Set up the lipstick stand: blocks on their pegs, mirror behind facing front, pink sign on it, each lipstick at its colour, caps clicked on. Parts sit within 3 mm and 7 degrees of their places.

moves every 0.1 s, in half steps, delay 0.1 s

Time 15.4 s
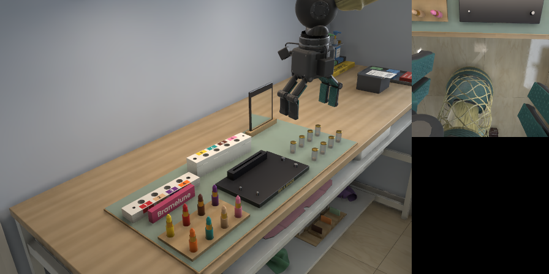C526 R560587464500600501585500553112e673491448

hold
B504500506
B516500520
R495502502 B530501538
B541502553
R492506502 B547503560
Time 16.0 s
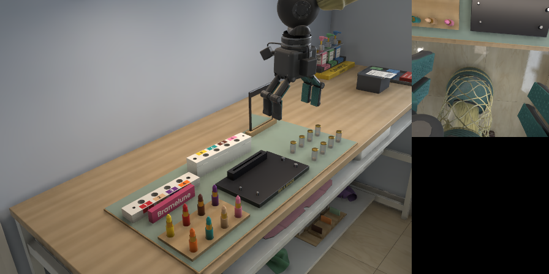C526 R541587463499600501579500561112e655491459

B547503559
B542502551
B531501538
B517500521
hold
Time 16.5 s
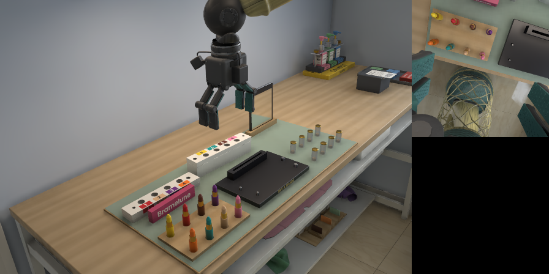C526 R510588458500600500568500573112e624491472

R508494497
hold
hold
hold
hold
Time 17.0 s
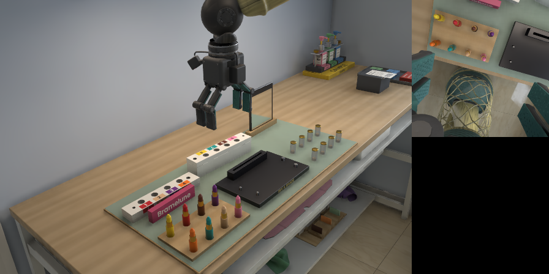C526 R510587458500600500568500573112e624491472

hold
R500500500
hold
R500500500500500500460
R492506500500506500460
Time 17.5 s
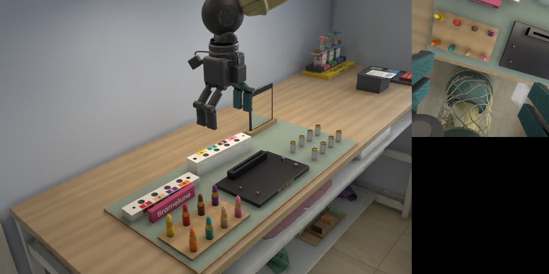C526 R511587458499600501568500573111e624491472

R480516503500516500460
R462530505500528500460
R448540508500540500500
R438548509500550500500e428516468
R431554511500554500500e420522467
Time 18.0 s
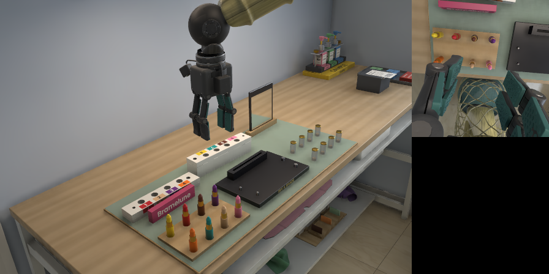C526 R500595459500600500586500550057e612493466

R428558513500556500500e416526463
R427560512501558501500e415530461
R428560511501558501500
R429560512501556501500
R428560513501556501500
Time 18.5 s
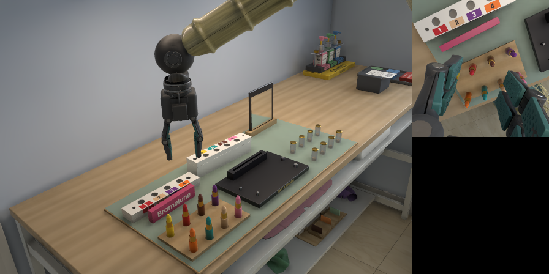C526 R481611463500600500600500500057e589502456

R428560511501556501500
R428560511501556501500e425556474
R429562512501556501500
R434562513501552501500e435564495
R438558509501548501500e446566518
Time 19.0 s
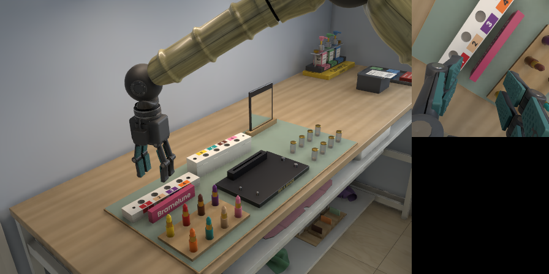C526 R462627466501600500587500451057e569518450

R449550509500542503500e459562527
R460544509499534501500e468552516
R473534505500522500500e477538509
R484524502501512501500e487524510
R493514501501506501500e496512510
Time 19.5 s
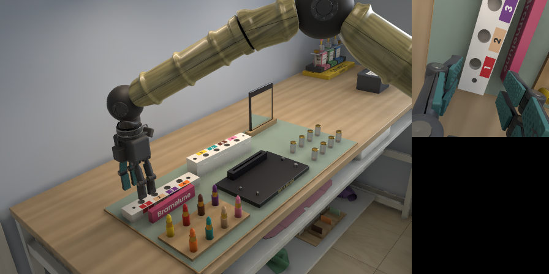C526 R452638467501600500571499430057e560531454

hold
hold
hold
hold
R499508499
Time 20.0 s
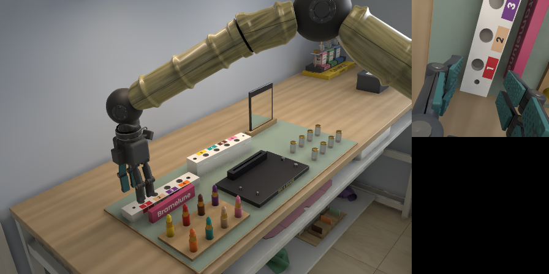C526 R452639468500600500571500429057e560531455

R497520494
R494534492
R494540494500500503500e492522514
R497540497e496524527
R500536500e495522523
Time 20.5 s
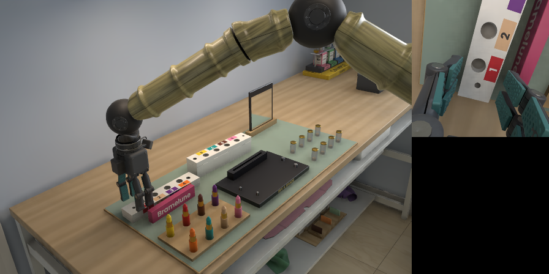C526 R451647467499600500570501429057e558536457

R500526500e494514509
R500518497e494510503
Re497504500
R500502500
hold
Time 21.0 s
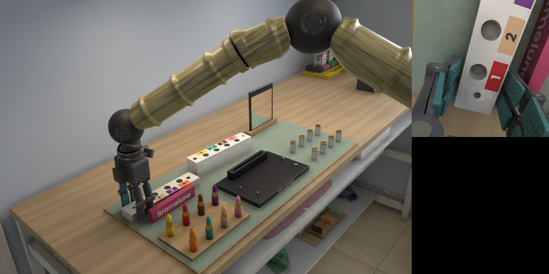C526 R451652467499600500571501429057e557538459

hold
R500500500500500500460
R500498500500500500460
R500498500500500500460
R501498499500500500490
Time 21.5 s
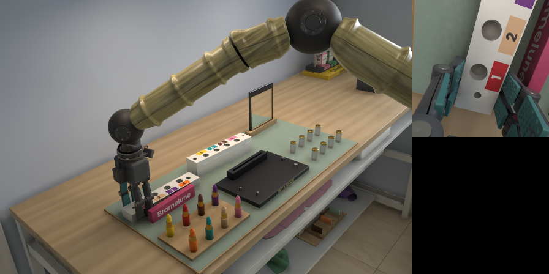C526 R450652467499600500571501429048e557538459

R501490499500500500490
R500474500500500500490
R501452501
R506430500501500499500e520468497
R518420501
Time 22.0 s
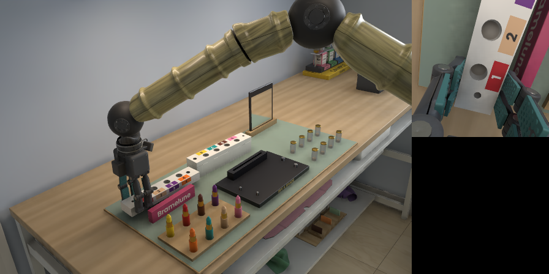C526 R451643467499600500571501429048e560534458

R534422505
R555432509
R575444512
R591458513500498497500e571432519
R598472515e574436522
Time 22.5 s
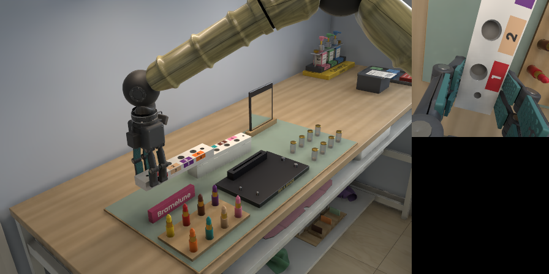C526 R467626469499600500571501429048e575516460

R601486514500498497500e572442518
R602498516e571448516
R603504514e569456515
R602510516500498497500e567460515
R602514516e562466514
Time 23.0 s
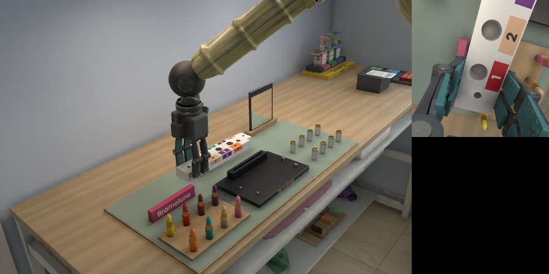C526 R494626473499600500572501430048e595503465

R601518515e560468514
R599524516501498499500e557474511
R598528515e552478512
R593530513e545482511
R585532513e537486508
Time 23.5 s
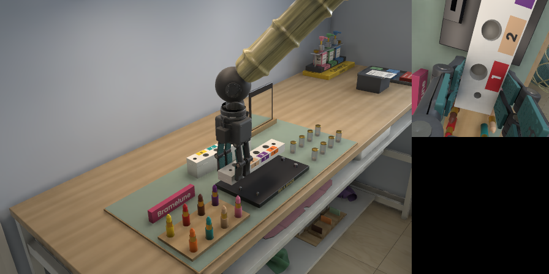C526 R520633477498600500573501431048e610496469

R572534509e526492508
R557532508
R538528507503498497500
R521522504
R508514500
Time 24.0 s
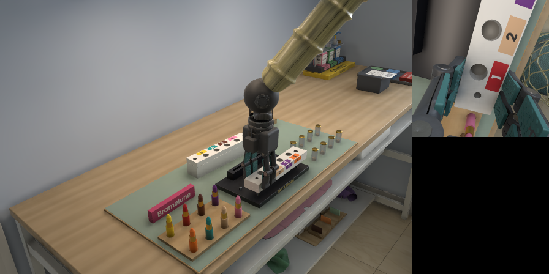C526 R534642479499600501573501432048e614495471

hold
hold
hold
R499512501
R499524501
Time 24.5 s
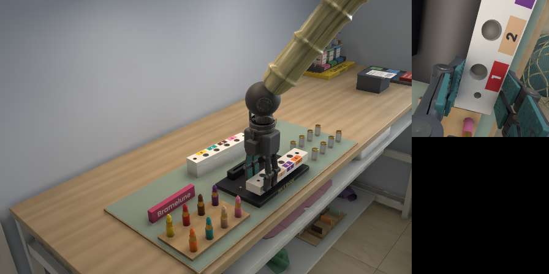C526 R534643479499600501573501432048e613495471

R497526500
R499520499500500500500
R500512500
hold
R500500500
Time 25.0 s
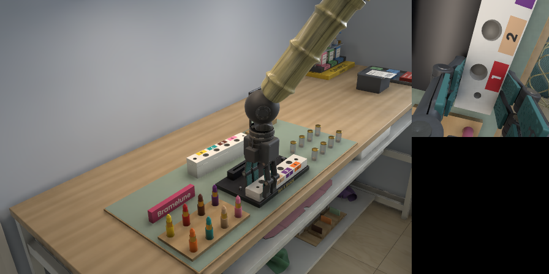C526 R534648480499600500574501432048e610497472

hold
R500502500500500500510
hold
hold
hold
R500496497
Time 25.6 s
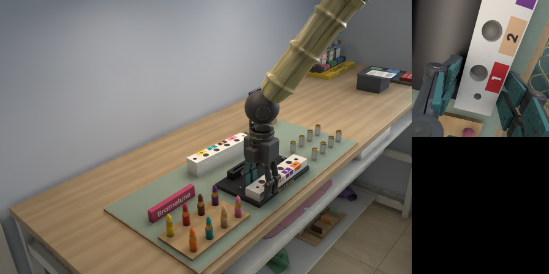C526 R534648480499600500574501432058e609498472

R500482500e516496504
R499466504
R492452520
R481448537500502500500
R468452561500504500500e520508528
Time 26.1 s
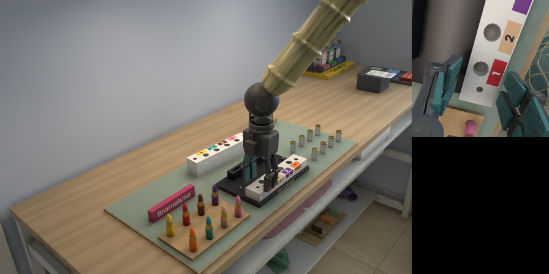C526 R533640482499600500573501432058e615495473

R458458582500504500500e510518538
R454468595500504500500e498528542
R453476597500504500500e489532540
R451482595500504500500e482536538
R451486595501506499500e476538538
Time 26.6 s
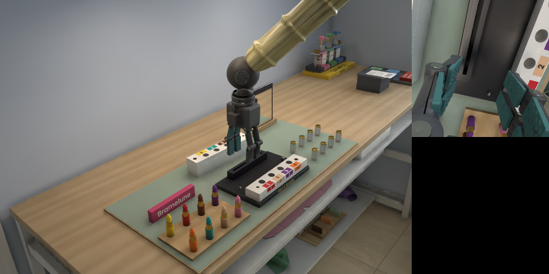C526 R521631505499600500571500429058e615503484

R454492592503506500500
R456498588501504501500
R463504573
R471508558501502501500e478536523
R479510538e483526517
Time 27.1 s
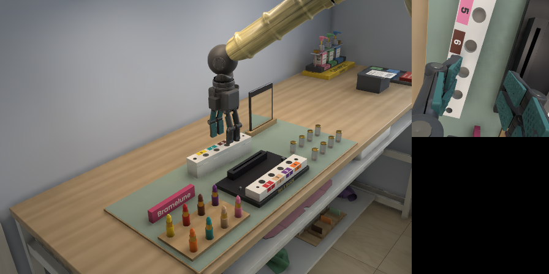C526 R510630528500600499568500427058e608514493

R487512521501502501500e487518510
R494508509e493508504
Re497502500
hold
hold
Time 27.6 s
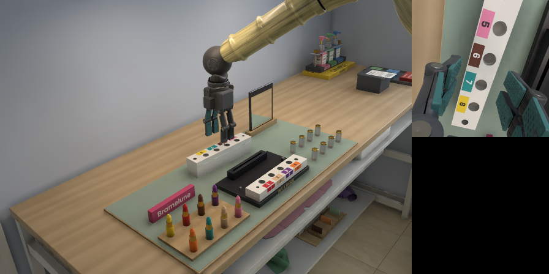C526 R508632533499600500567501426058e606516494

hold
hold
R500510500501500499506
R501522499
R500534497
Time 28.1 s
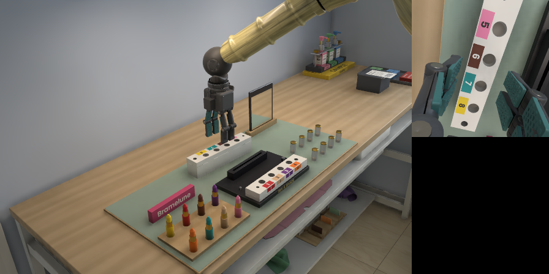C526 R508634532500600501567501426064e605517494

R499540499e490518513
R499540499
R500536500
R500528500
R499518499
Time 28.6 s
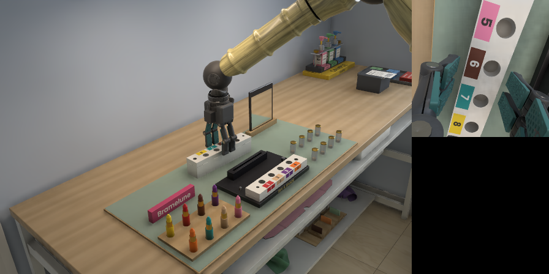C526 R508644532500600501567501426064e602521496

hold
R501502499
hold
hold
R500498500500500500460
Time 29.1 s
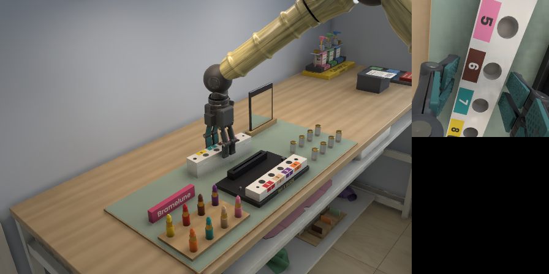C526 R508645532500600501567501426064e602521496

R500500500500500500460
R499500499500500500460
R499500499500500500460
R499496499500500500490
R501484499500496500490
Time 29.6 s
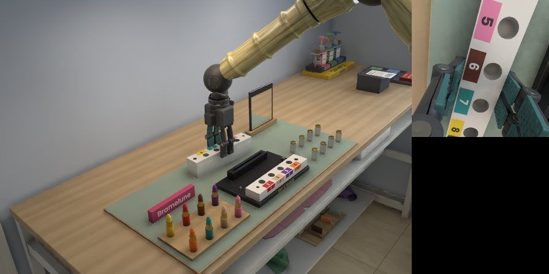C526 R508645532500600501567501426048e602521496

R504468496500490500490
R510454490500474500500
R514448486500458500500e544484512
R518454481500444500500e550490521
R521462481499436501500
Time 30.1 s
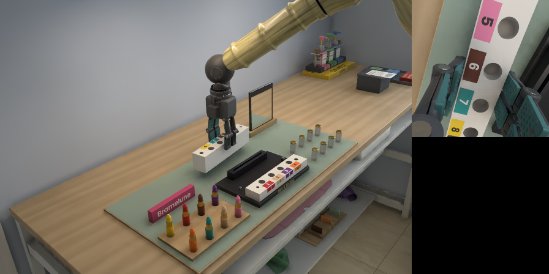C526 R511635530500600501586501449048e610518498

R524470479499432501500
R522474477500432500500e546500525
R522478477501432499500e544504526
R522482477499432499500
R525484477499432499500
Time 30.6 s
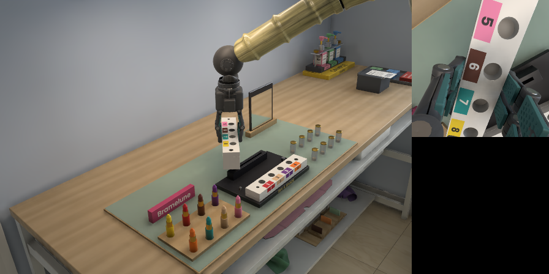C526 R517629524500600501599500512048e623518505

R522486477500430500500
R522488477500430500500e540516528
R524490476499430499500
R524492479499430501500
R524492479499430501500e537518525
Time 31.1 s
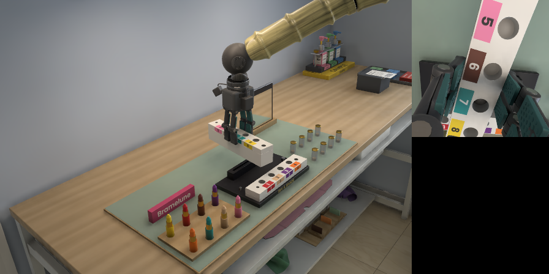C526 R523627518499600500571500570048e633521511

R524492476500430500500e534522525
R522496477500432500500e530522524
R524500479500432500500e529522522
R524500479500430500500e529522522
R524500476500428500500e527522521
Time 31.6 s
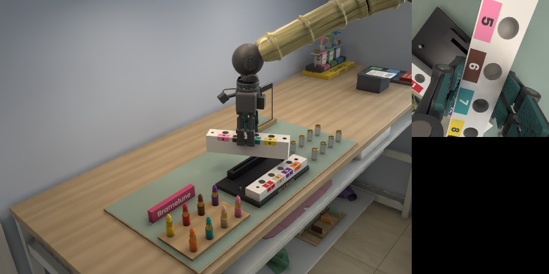C526 R530627512499600501513499599048e642527517

R522502477500430500500e524522521
R522506477500432500500e523524520
R522508477499432499500e523526520
R524512479499434499500e519526518
R520516480500440500500e517524517
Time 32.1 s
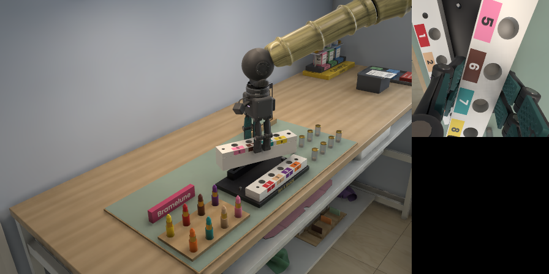C526 R536630507500600500451500587048e648533523

R515520484500452500500
R513522487500464500500
R507520493500478500500
R504516496500488500500
R501508496
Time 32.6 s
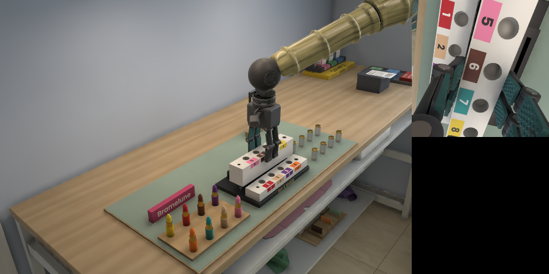C526 R539636504500600501427499568048e650537525

hold
hold
hold
hold
R501510501
R501520501
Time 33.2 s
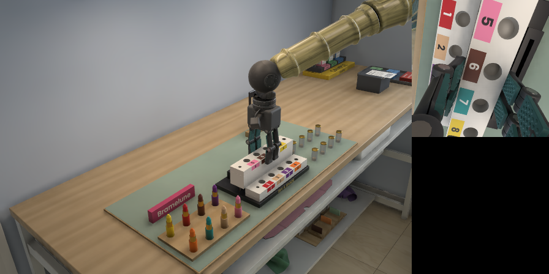C526 R539637504500600500427499568048e649538526

R501524501e497514509
R500518500
hold
R501500499
R500498497500500500500
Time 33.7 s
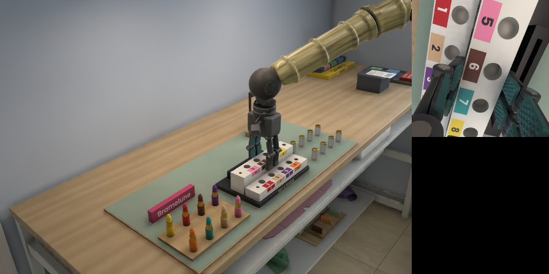C526 R539641504500600501427499568048e649540527

hold
R500500500500500500510
hold
hold
hold
R499498499
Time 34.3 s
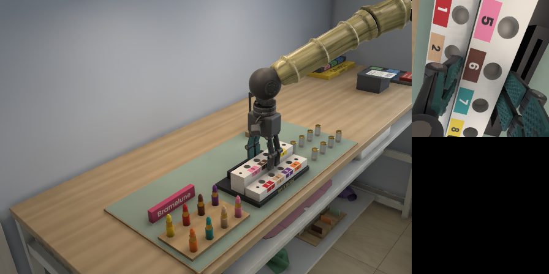C526 R539641504500600500427499568058e649540527

R499484499
R501466501
R503446514
R503432528e530486495
R508428549e535494498
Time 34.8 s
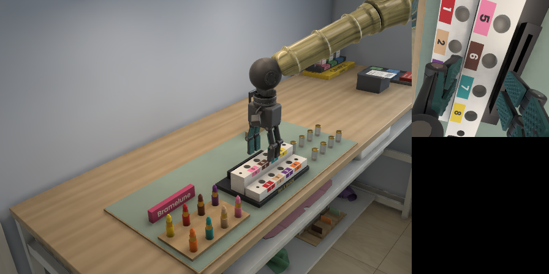C526 R539631507499600500427499568058e653537525

R511432569e537498500
R511442581e533500501
R512450585e528504503
R512458590e524506504
R514462595e520508505
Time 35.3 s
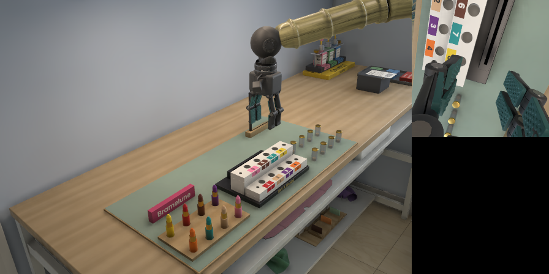C526 R543616529499600500427500568058e661537526

R515466596e514508506
R514470595e510510504
R512474596e506512506
R514476597e500512506
R514480597e497510506
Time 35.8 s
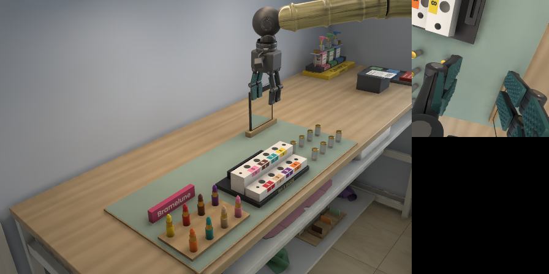C526 R547608555500600500427500568058e664540528

R514484597e492512506
R515486599e487514507
R515488599e482514507
R514492595e479514507
R511496586e476516507
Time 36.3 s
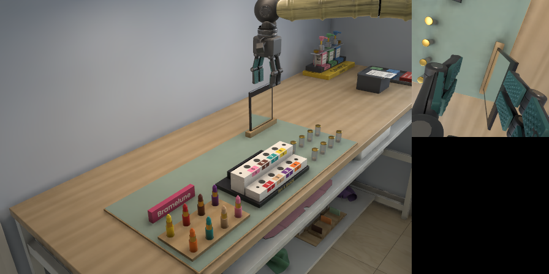C526 R551604581500600499427500568058e660544530

R508498572e477514506
R506504557503502500500e479512504
R503506537e486510503
R502510521
hold
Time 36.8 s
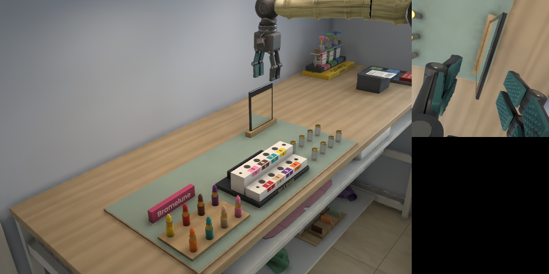C526 R553605595500600500427500569058e655548531

hold
R500498497
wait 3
R499498499
hold
hold
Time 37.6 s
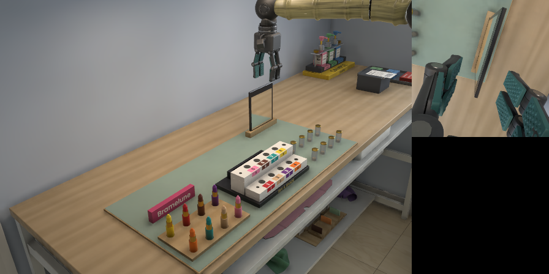C526 R553605596500600501427499569058e655548531

R499498499
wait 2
R500514497500500500478
R500530497
R501544499
R500548500
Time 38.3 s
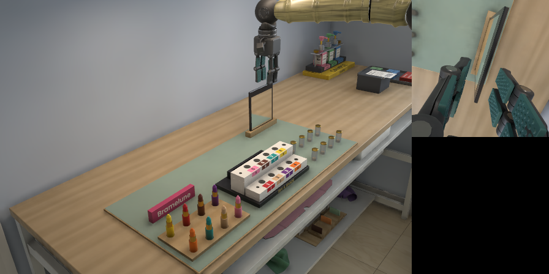C526 R553611595500600501427499569036e655549532

R501540499
R500526497
R500510497
hold
R499498499
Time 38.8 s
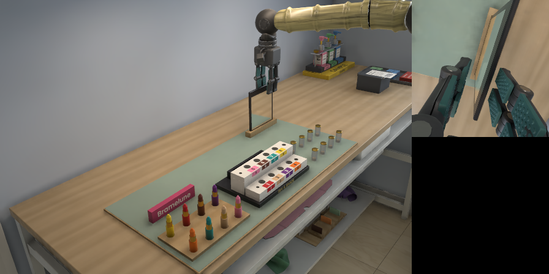C526 R553617595500600500427499569036e656551533

hold
R499498499501500499464
hold
hold
hold
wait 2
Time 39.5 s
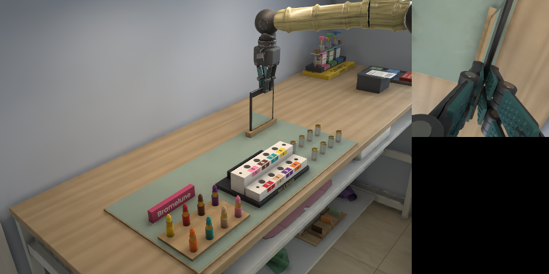C526 R553617595500600501427499569006e655551533

R500496500
R500482500e501502501
R500462497
R497444492
R491434480
R480436458
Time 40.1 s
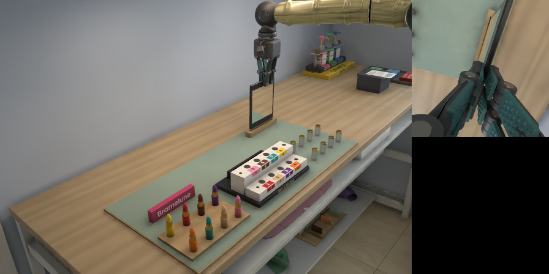C526 R552607594500600501427499569006e655548531

R471442438
R464454420e497472486
R458462409e496476487
R457476404
R455482403
